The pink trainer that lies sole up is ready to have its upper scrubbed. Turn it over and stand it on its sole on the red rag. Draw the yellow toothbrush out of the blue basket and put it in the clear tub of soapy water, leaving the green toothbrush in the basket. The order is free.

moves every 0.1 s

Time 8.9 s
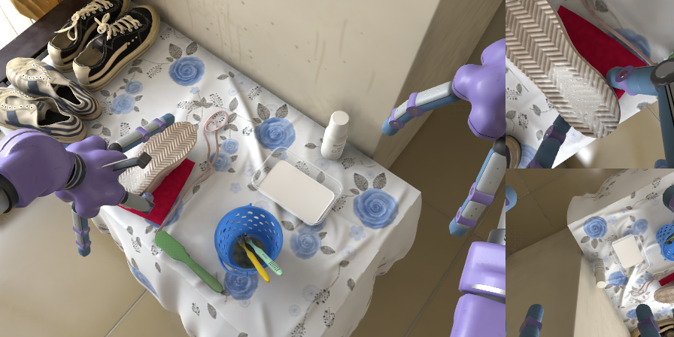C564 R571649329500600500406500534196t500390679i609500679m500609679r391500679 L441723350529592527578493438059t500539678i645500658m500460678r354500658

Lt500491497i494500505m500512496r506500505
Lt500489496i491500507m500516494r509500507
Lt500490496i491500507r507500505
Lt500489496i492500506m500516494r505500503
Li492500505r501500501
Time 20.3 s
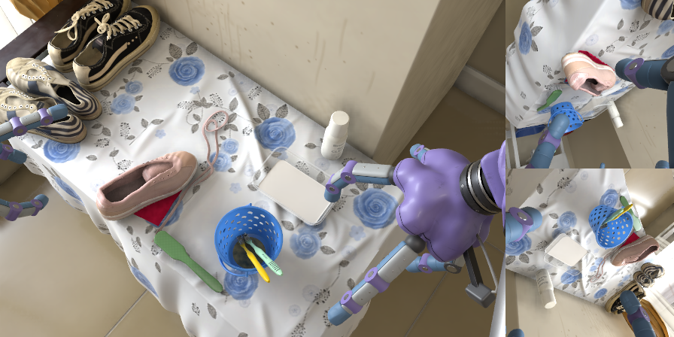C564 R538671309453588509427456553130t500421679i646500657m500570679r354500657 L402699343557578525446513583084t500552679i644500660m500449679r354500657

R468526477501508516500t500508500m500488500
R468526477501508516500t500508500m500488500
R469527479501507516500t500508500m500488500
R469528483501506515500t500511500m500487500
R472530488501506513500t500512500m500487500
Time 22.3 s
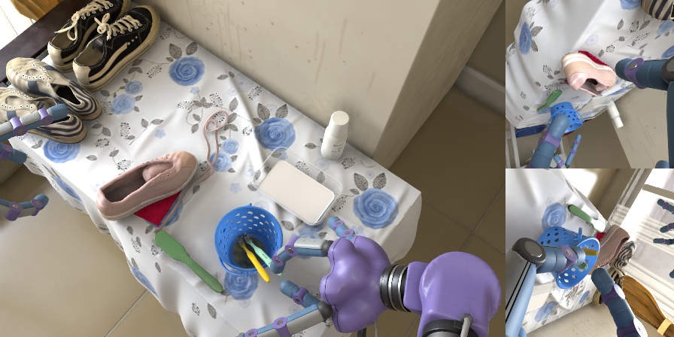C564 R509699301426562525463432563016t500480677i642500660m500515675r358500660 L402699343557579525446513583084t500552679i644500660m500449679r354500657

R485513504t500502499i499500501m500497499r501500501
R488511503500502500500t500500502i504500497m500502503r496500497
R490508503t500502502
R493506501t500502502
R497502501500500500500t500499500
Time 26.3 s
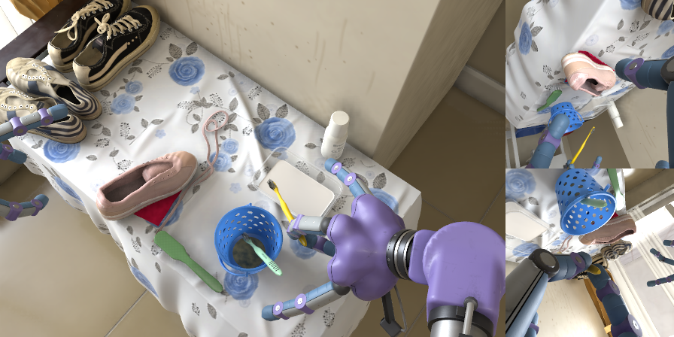C564 R518686313442572537429432520001t500489678i619500676m500510679r381500676 L402699343557579525446513583084t500552679i644500660m500449679r354500657

R513524519513494489500
R513528521512494489500i497500501r503500501
R514532523512494489500
R512534520510495491500
R506535515507496493500
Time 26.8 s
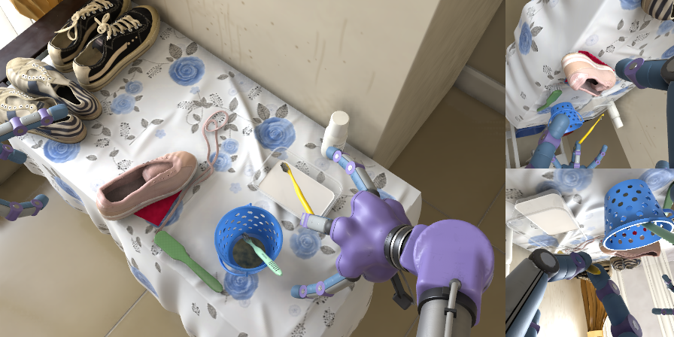C564 R525702324449573546417444498001t500489678i616500677m500510679r384500677 L402699343557579525446513583084t500552679i644500660m500449679r354500657

R501531511505498495500
R499522507
R500512503501500498500
hold
R500501500
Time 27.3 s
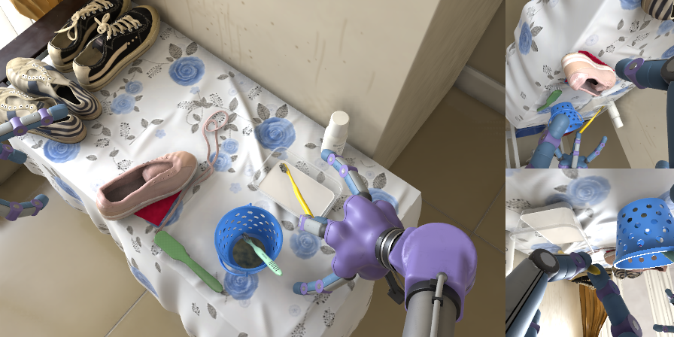C564 R525710327451573548416447494001t500489678i616500677m500510679r384500677 L402699343557579525446513583084t500552679i644500660m500449679r354500657

hold
hold
R500504500
R500508500
R499513500
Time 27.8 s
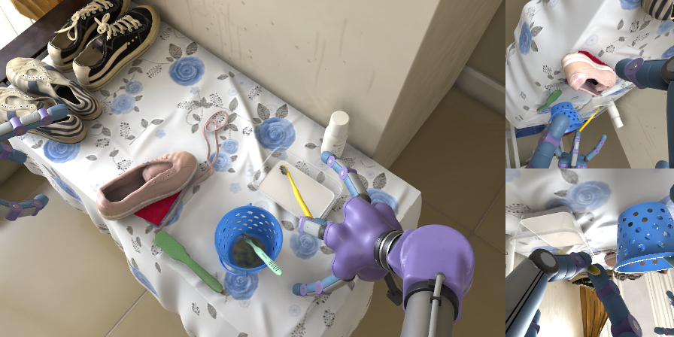C564 R525712327451573548415447495001t500489678i616500677m500510679r384500677 L402699343557579525446513583084t500552679i644500660m500449679r354500657

R500515500
R500514501
R501511500
R500508499
R500506500
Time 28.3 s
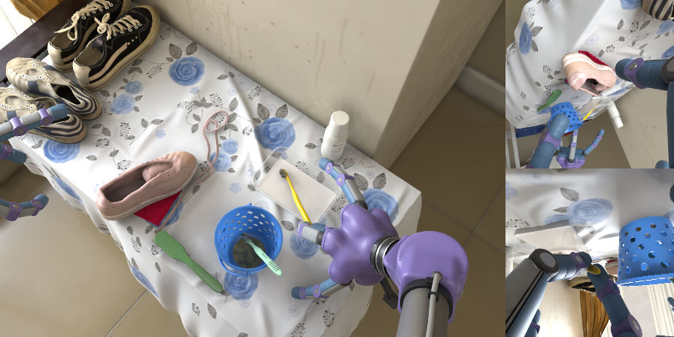C564 R524718326451573548416447495001t500489678i616500677m500510679r384500677 L402699343557579525446513583084t500552679i644500660m500449679r354500657

hold
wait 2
Rt500507496m500489494
Rt500502499m500496498
Rt500499500m500501500
Rt500497500m500503500
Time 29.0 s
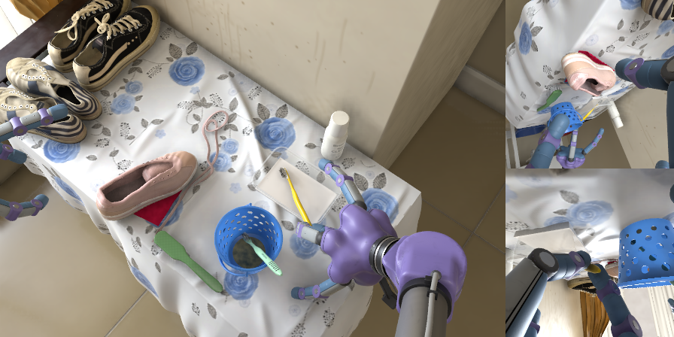C564 R524719327451573548415447495004t500488679i616500677m500511679r384500677 L402699343557579525446513583084t500552679i644500660m500449679r354500657

Rt500495499m500505499
hold
Rt500498500i509500496m500504500r491500496
Ri519500490r481500490
R501500499t500494501i520500488m500508501r480500488
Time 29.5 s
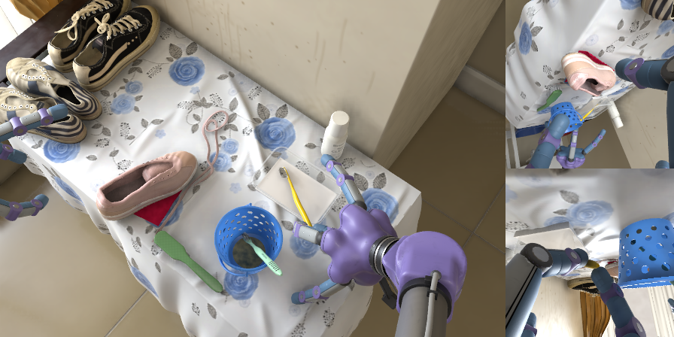C564 R524718327451573548415447495013t500484678i628500671m500516678r372500671 L402699343557579525446513583084t500552679i644500660m500449679r354500657

R502497498t500493501i516500489m500508501r484500489
R504493497i513500490r487500490
R507487494t500497500i509500493m500503500r491500493
R510481491i506500495r494500495
R511475488
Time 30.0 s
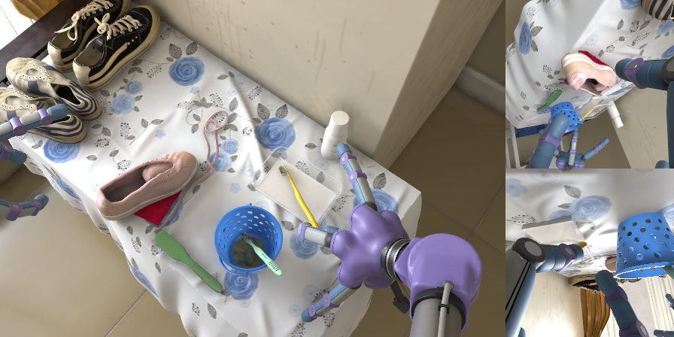C564 R528712324452573548415447495028t500476679i645500659m500523679r355500659 L402699343557578525446513583084t500552679i644500660m500449679r354500657

R511471488
R511464489r499500499
R511458491
R510455491
R509458492
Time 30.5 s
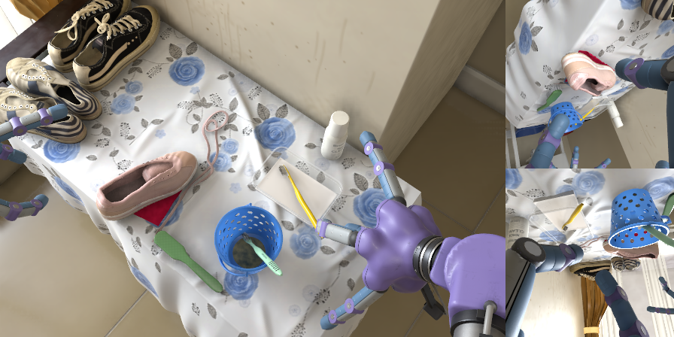C564 R533692318452574548415448495028t500476679i645500658m500523679r354500657 L402699343557578525446513583084t500552679i644500660m500449679r354500657

R506468494
R504480496
R502490498
hold
hold
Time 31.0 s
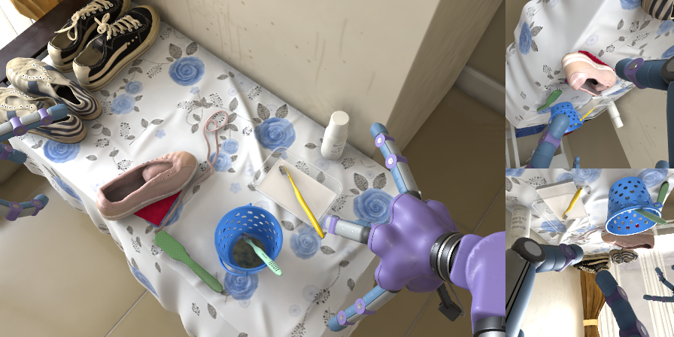C564 R535684316451573548415447495028t500476679i645500658m500523679r354500657 L402699343557578525446513583084t500552679i644500660m500449679r354500657

hold
hold
hold
hold
hold
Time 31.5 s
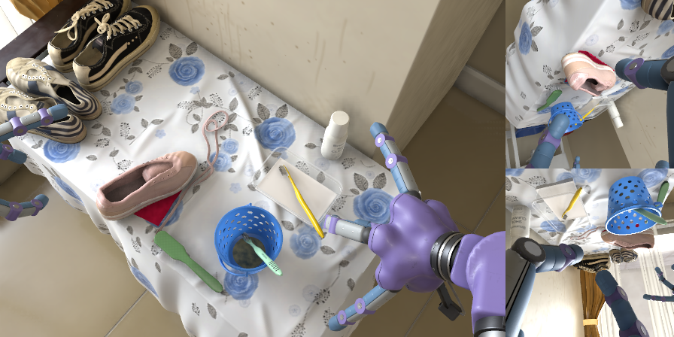C564 R535684316451573548415447495028t500476679i645500658m500523679r354500657 L402699343557579525446513583084t500552679i644500660m500449679r354500657

hold
hold
hold
hold
hold
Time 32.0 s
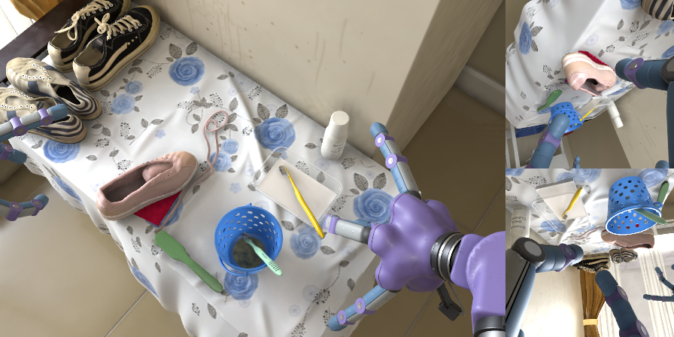C564 R535684316451573548415447495028t500476679i645500658m500523679r354500657 L402699343557579525446513583084t500552679i644500660m500449679r354500657

done
